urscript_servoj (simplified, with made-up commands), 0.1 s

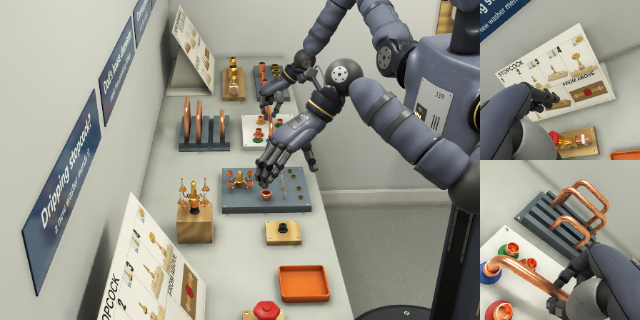R joints 10 123 -73 111 113 12 3, 296 -613 79, 5 -3 -100, 94 -32 5, 5, tips 15 33 124, 16 60 126, 7 46 63, -10 43 56, -22 42 51. L joints 89 39 -63 100 62 -96 53, 588 165 329, 0 0 -100, -100 0 0, 96, tips 15 12 123, 21 -106 124, 4 -106 125, -13 -107 122, -28 -104 102. Torso joints 737. Camera 1033 1106 933, -30 -82 -49, -94 35 -1
right: servoj([0.1746, 2.1433, -1.2736, 1.9431, 1.9641, 0.2154, 0.0584])
right: rq_move(243)
right: set_thumb([0.015, 0.033, 0.124])
right: set_index([0.016, 0.060, 0.126])
right: set_middle([0.007, 0.046, 0.063])
right: set_ring([-0.010, 0.043, 0.056])
right: set_little([-0.022, 0.042, 0.051])
left: servoj([1.5598, 0.6723, -1.0908, 1.7486, 1.0848, -1.6840, 0.9245])
left: rq_move(0)
left: set_thumb([0.015, 0.012, 0.123])
left: set_index([0.021, -0.106, 0.124])
left: set_middle([0.004, -0.106, 0.125])
left: set_ring([-0.013, -0.107, 0.122])
left: set_little([-0.028, -0.104, 0.102])
set_torso([0.737])

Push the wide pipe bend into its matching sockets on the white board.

right: servoj([0.2420, 2.1840, -1.2843, 1.9623, 1.9077, 0.1588, 0.1091])
right: rq_move(234)
right: set_thumb([0.015, 0.032, 0.124])
right: set_index([0.015, 0.062, 0.126])
right: set_middle([0.006, 0.045, 0.063])
right: set_ring([-0.010, 0.043, 0.055])
right: set_little([-0.021, 0.041, 0.051])
left: servoj([1.5596, 0.6752, -1.0896, 1.7520, 1.0860, -1.6843, 0.9250])
